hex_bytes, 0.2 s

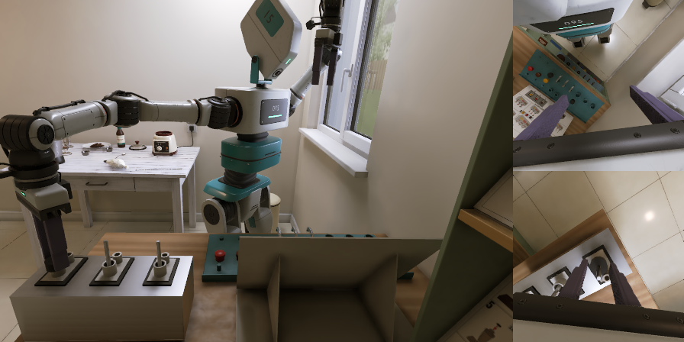R -395 367 452, 0 100 0, -81 0 58, 45. L 246 -7 1023, 0 100 0, 59 0 81, 128. Base. Camera 539, 2 33 94, 100 -5 0

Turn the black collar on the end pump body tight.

800800800800800800F48800800800800800800000800800800
